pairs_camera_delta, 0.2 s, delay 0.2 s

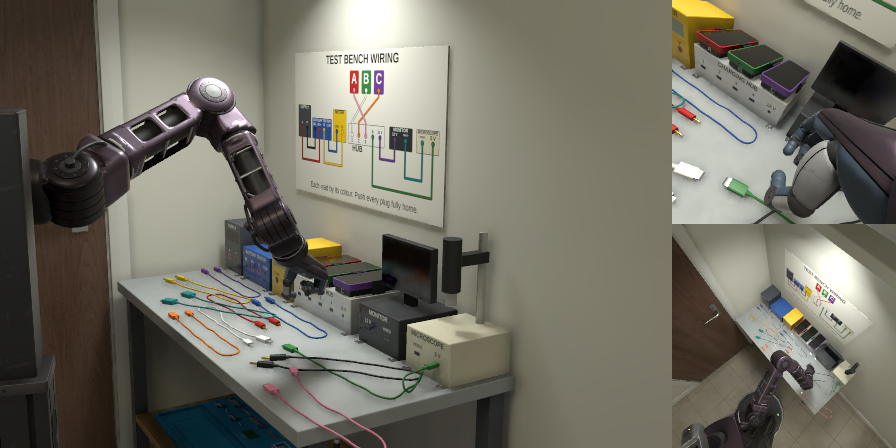R -68 140 1450, -18 90 41, 79 -11 60, 10, tips 14 23 91, 14 56 92, 5 36 62, -8 34 55, -18 33 50. Base. Camera 523, 0 -98 -19

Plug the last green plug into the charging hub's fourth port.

position x=-1 y=+35 z=+6 rotation rx=+0.0 ry=-0.4 rz=+0.0 grip=+4 thumb thumb_x=+0 thumb_y=-3 thumb_z=+0 index index_x=+0 index_y=+2 index_z=+0 middle middle_x=+0 middle_y=+1 middle_z=+0 ring ring_x=+0 ring_y=+0 ring_z=-1 little little_x=+1 little_y=+0 little_z=+0 | base forward=+0 left=+0 turn_left=+0.0
